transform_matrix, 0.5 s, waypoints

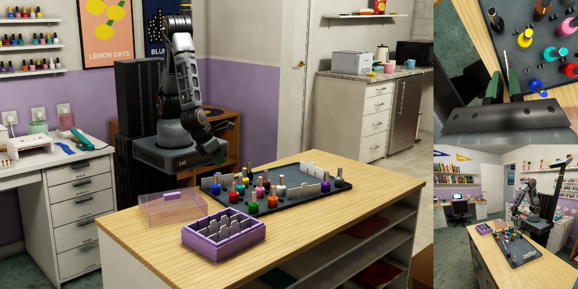R 350 -9 103, 15 47 -87, 95 -31 0, 14. Base. Camera 1461 -971 622, -72 62 -30, 65 76 0
matrix: 0.272 0.950 0.151 0.350 0.824 -0.311 0.473 -0.009 0.497 -0.005 -0.868 0.103; gripper: 0.014
base: 0.000 0.000 0.000

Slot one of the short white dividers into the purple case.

matrix: 0.272 0.950 0.150 0.351 0.824 -0.311 0.474 -0.009 0.497 -0.005 -0.868 0.064
